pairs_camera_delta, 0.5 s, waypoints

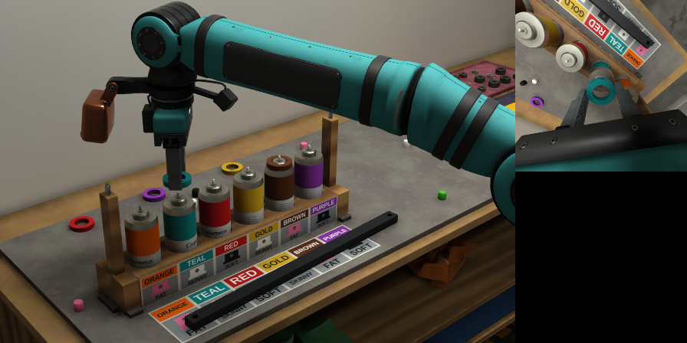R -126 5 1215, 1 90 44, -1 44 -90, 44. Base. Camera 738, -1 -90 -44

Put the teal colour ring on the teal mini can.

position x=+0 y=+23 z=+12 grip=-10
